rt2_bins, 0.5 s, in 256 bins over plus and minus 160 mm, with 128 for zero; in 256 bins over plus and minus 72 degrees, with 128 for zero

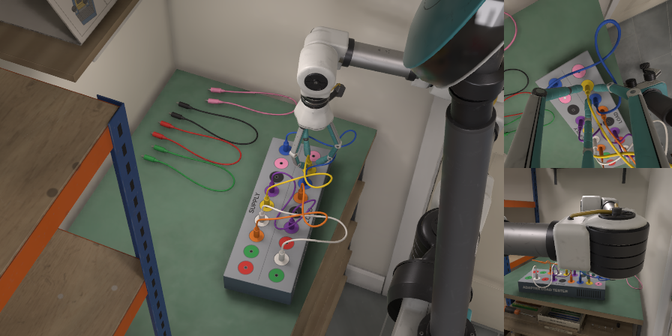R 403 -469 102, 0 0 -100, -61 79 0, 26, tips 0 -19 199, 17 10 199, -16 10 200. Base. Camera 89 587 1486, 24 -56 -79, -92 -39 -1

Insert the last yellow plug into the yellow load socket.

0 129 129 130 128 128 128 236 128 134 128 123 125 128 133 125 128 128 128 128
